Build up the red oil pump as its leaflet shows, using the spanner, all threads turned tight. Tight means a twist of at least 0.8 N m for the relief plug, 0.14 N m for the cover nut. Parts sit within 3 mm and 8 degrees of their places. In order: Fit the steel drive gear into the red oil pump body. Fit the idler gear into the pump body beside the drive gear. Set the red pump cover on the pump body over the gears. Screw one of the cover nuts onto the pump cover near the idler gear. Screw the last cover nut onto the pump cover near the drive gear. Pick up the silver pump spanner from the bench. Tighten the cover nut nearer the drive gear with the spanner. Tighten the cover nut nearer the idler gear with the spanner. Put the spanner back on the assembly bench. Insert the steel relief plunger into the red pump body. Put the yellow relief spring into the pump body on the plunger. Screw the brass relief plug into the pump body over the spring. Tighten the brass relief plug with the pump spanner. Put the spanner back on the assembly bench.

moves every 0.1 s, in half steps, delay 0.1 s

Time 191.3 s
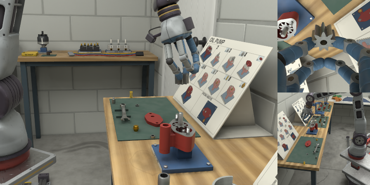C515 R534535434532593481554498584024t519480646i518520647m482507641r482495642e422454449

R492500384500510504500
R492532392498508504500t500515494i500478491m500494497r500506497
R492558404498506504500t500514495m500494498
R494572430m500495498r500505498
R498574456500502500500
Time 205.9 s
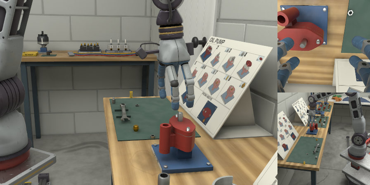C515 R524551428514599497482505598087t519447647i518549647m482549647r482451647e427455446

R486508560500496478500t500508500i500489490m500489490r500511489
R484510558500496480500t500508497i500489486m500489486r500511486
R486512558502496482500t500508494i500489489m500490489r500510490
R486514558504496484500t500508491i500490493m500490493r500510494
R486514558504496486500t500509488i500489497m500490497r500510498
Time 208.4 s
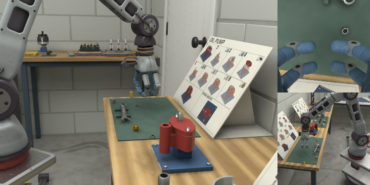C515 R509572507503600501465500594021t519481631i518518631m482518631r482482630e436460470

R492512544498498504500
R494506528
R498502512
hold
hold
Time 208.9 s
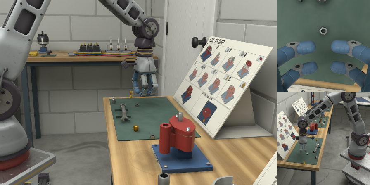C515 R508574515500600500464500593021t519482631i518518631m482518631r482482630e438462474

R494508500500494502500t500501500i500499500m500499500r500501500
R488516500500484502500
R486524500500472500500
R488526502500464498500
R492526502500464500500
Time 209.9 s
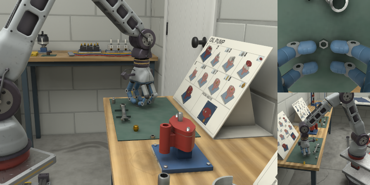C515 R505584515500600500436500577019t519483630i518517631m482517631r482483630e441463476

Rt500504500i500495500m500495500r500505500
Rt500503500i500495500m500495500r500505500
Rt500503500i500495500m500495500r500505500
Rt500498500i500500499m500495500r500505500
Ri500500499m500495500r500505500
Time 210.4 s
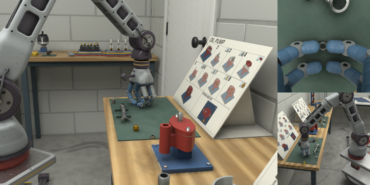C515 R505585515500600500436500577008t519487631i518511631m482509631r482490631e441464476

Rt500500499i500499500m500498500r500502500
Rt500503499i500496499m500498498r500502498
Rt500506498i500492497m500495496r500505496
Ri500494497m500496497r500504497
Ri500493497m500496498r500504498
Rt500505498i500492496m500495498r500505498
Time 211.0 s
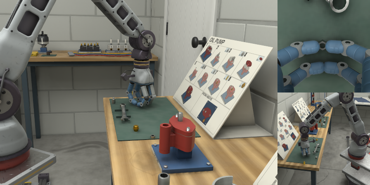C515 R505585515500600500436500577007t519487631i518510631m482506630r482494629e441464476

Ri500491495m500494497r500505497
Rt500506497i500490495r500506497
hold
R500500500
R500490500
R500476498
R502460490502500498500
R506448476504500494500
R512438450506502488500
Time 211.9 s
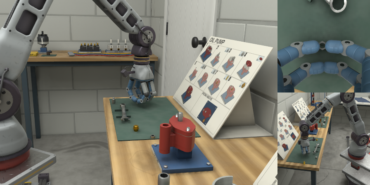C515 R505579514501600501436500577007t519487631i518510631m482506630r482494629e436461473

R518434424508504480500
R522438404510504472500
R522446394510504468500
R524456388506504468500
R526460386502506470500
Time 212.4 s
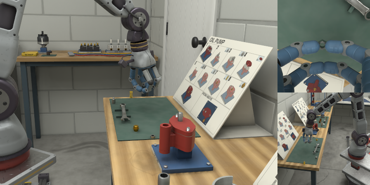C515 R511563490524597509440508579007t519487631i518510631m482506630r482494629e417453456

R528466384498508476500
R530470384494508484500
R532476382490506494500
R532478382488506500500
R532482382490508510500
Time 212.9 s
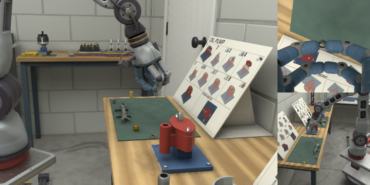C515 R518555462538592505446519582007t519487631i518510631m482506630r482494629e411452451

R534484382490508518500
R536490380492506528500
R536494380496506534500
R536502380500506534500
R534510382502504532500
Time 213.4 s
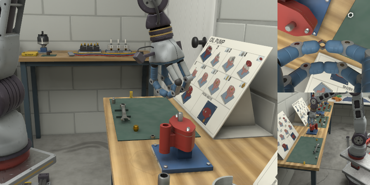C515 R526551426517598497448511584007t519487631i518510631m482506630r482494629e431456443

R530520394502502526500
R526528414502502518500
R518532442
R510530466500500502500
R504518486
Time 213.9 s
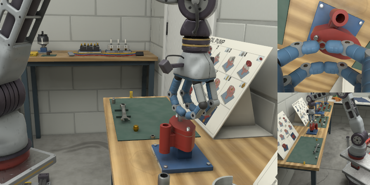C515 R532557404500600500448500585007t519487631i518510631m482506630r482494629e447464433

hold
hold
hold
hold
R502502502
R502506502
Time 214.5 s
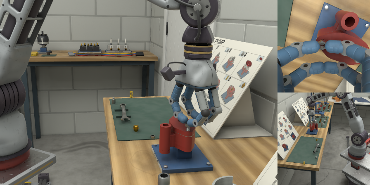C515 R533559402500600500448500585007t519487631i518510631m482506630r482494629e448465432

R500506500
R500506500
R500504500
R500504500t500508496i500490494m500493496r500507496
hold
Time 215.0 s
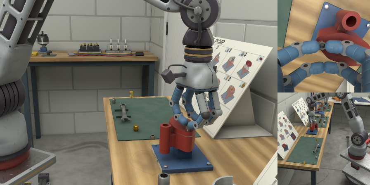C515 R533561402500600500448500585007t519487631i518510631m482506630r482494629e449465432

R500504500
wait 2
R502502496500534500500
R504500492500570500500i500489494m500492496r500508496
R504500488502594500500
R502502484502608500500
R498502482500616500500m500492495
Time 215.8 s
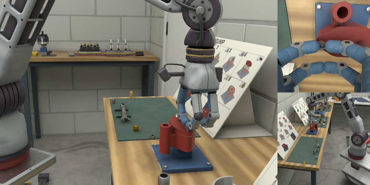C515 R534561400500600500499500600007t519487631i518510631m482506630r482494630e450466431

R494502484500618500500
R490502484500618500500
R488502486500618500500
R484502490500618500500
R482502494500618500500
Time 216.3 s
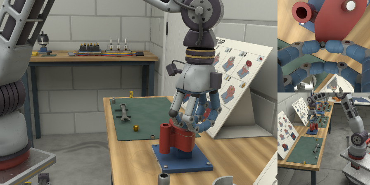C515 R532561396500600500589500546007t519487631i518510631m482506630r482494630e449466430

R482502496500618500500
R482502500500616500500
R482502504500616500500
R482502506500614500500
R486502508500596500500
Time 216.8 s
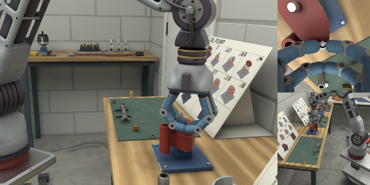C515 R527561396500600500582500443007t519488631i518511631m482506630r482494630e445464431

R490500508500572500500t500506497i500491496m500494497r500506497
R494500504500538500500t500502499i500497499m500498499r500502499
R498500500500504500500t500499500i500500499m500501500r500499500
R502500496500468500500i500501500
R506500492500436500500t500498500m500501500r500499500
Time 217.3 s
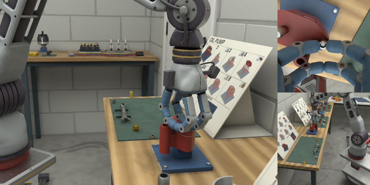C515 R526561397500600500554500416008t519488631i518511632m482507630r482493630e444463431

R510500492500410500500t500498500i500502500m500501500r500499500
R514500494500392500500t500496500i500503500m500503500r500497500
R516500496500384500500i500504500m500503500r500497500
R518500498500382500500t500499500m500504500r500496500
R518502502500382500500i500501499m500505500r500495500
